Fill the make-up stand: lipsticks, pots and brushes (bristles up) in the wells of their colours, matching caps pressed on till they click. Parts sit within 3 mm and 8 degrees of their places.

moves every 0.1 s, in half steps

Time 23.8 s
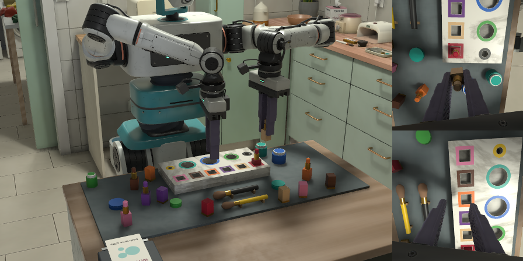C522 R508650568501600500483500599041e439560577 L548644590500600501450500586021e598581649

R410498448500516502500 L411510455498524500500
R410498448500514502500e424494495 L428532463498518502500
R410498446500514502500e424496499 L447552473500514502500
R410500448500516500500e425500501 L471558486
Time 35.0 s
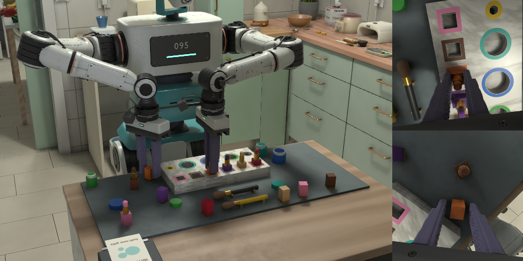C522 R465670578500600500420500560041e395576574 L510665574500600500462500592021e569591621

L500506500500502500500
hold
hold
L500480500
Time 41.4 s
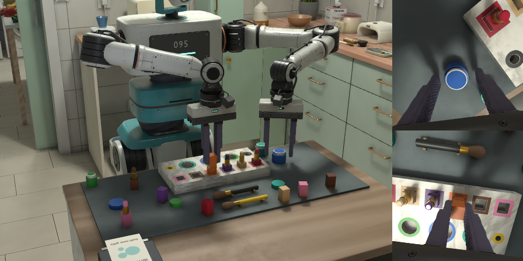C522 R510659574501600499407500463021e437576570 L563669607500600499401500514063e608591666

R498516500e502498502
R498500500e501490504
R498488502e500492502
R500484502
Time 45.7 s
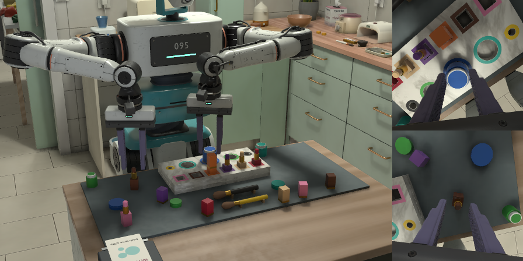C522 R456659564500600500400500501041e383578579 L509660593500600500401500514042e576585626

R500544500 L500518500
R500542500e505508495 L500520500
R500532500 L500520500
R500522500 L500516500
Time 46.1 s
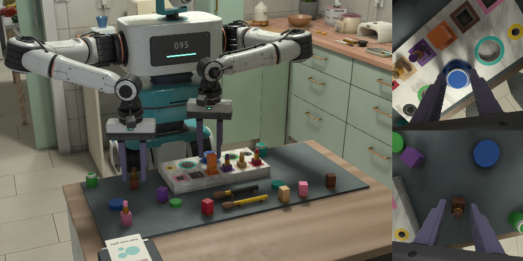C522 R456667564500600500400500501041e385581578 L509664593500600500401500514042e576587626

R500512500 L500510500
hold
hold
R500500500500500500474 L500504500500500500513
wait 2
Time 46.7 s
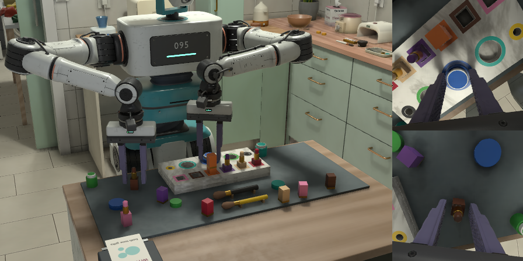C522 R456669564500600500400500501041e385581578 L509665593500600500401500514042e576588626

hold
hold
hold
R500498500 L500496500
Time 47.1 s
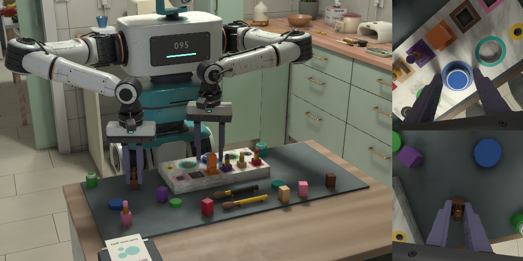C522 R456669564500600500400500501021e385581578 L509665593500600500401500514055e576588626

R502488500 L502488500
R506476501500498500490 L504478502
R526462503500494500500 L515464510500502500500
R550452506500488500500 L528454518500506500500
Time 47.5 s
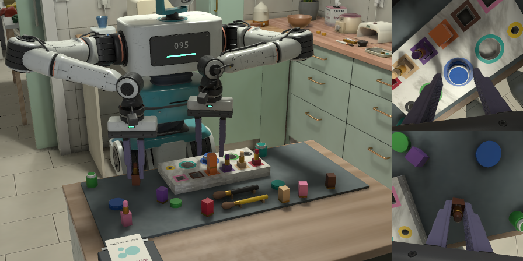C522 R458664564500600500400500499021e386579577 L511660594500600500401500514055e578586627

R577458512500480500500 L552464533500510500500
R593470514500476500500e588474473 L573482545500512500500
R601480515500474500500e598476476 L582494551500514500500
R603486513500474498500 L584498551502514500500
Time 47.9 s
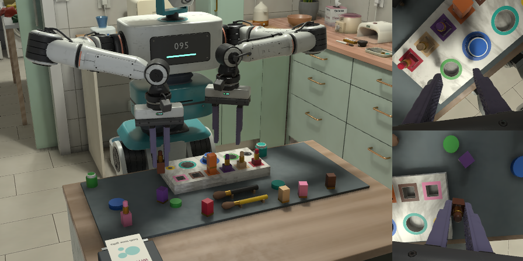C522 R477657567499600500402499482021e404574572 L525655603500600499403500523055e591584639

R595494512500476498500 L584502553502516500500e560502582
R585500513500478498500 L582504553502516500500
R569506511500482498500 L577508548500514498500
R550514506500486500500 L567514543500512498500
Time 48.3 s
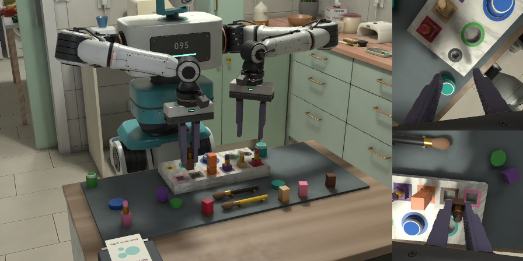C522 R496656570500600501406500466021e422574569 L543656614499600499406500534055e604585658

R526518501 L550520532502508498500
R508518501 L536524521502506498500
L517522510
L504518502
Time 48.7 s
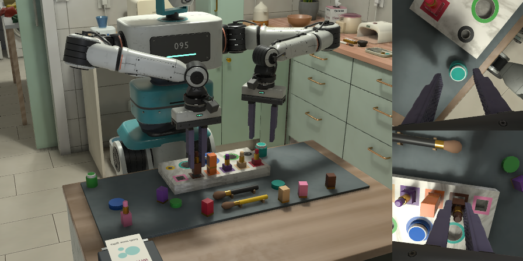C522 R499660570500600500407500463021e426576569 L551661619500600500408500539055e608589668

R498500500 L500510500
hold
hold
hold
R500504498 L500504500
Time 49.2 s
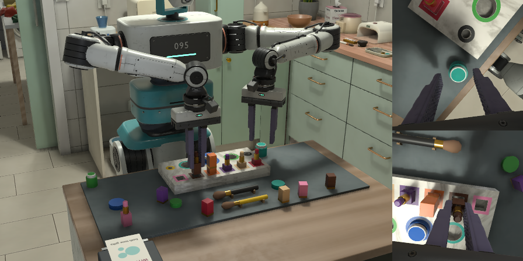C522 R499660570500600500407500463021e426576569 L551662619500600500408500539055e608589668

R500506498 L498508500
R500510500 L498516502
R500512500 L500520502
R500516500 L500520500
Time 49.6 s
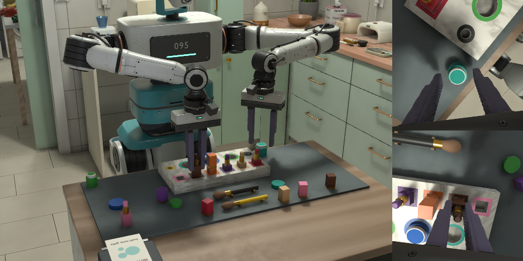C522 R499662570500600500407500463021e426577569 L551665619500600500408500539055e608591667

R500520500 L500520500
R500520500 L500518500
R500516500 L500512500
R500510500
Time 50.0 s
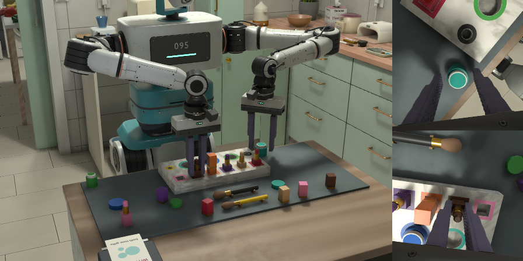C522 R499666570500600500407500463021e427579568 L551669619500600500408500539055e608592667

hold
hold
R500502500500500500510 L500500500500500500476
R500502500500500500508
hold
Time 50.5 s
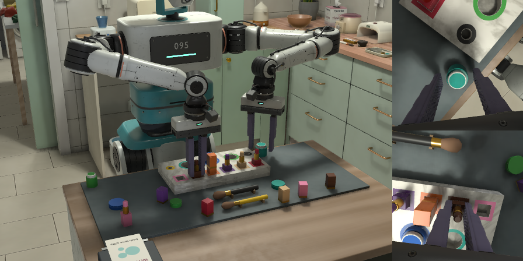C522 R499666570500600500407500463029e427580568 L551669619500600500408500539055e608592667

hold
hold
hold
hold
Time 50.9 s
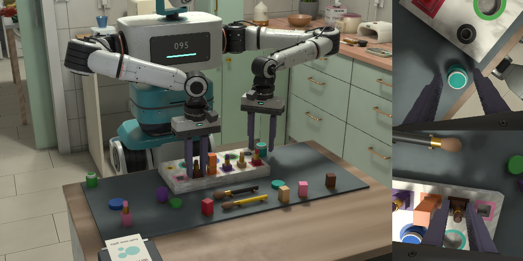C522 R499666570500600500407500463029e427580568 L551669619500600500408500539044e608592667

hold
hold
hold
R500494500 L500494500
R500482500 L500484500500500500490e500486500
